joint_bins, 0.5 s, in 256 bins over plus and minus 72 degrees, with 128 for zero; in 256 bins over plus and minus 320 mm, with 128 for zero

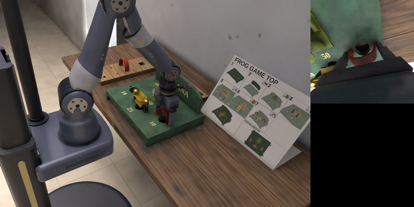R joints 14 29 110 0 41 -14, 398 -84 70, 0 0 -100, 0 -100 0, 88. Torso joints 499. Base. Camera -185 -812 832, 47 65 -60, 83 -55 7

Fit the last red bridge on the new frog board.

121 107 123 128 154 134 217 128 128 128 128
